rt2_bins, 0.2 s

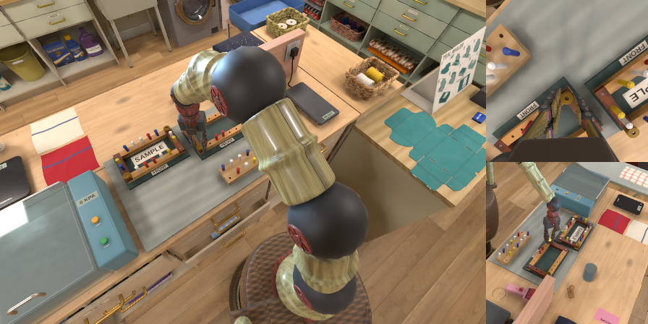R 603 232 67, 0 0 -100, 23 97 0, 26. Camera 44 179 838, 49 -12 -86, -22 -97 0

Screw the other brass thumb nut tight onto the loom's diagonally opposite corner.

0 128 128 128 128 128 44 224
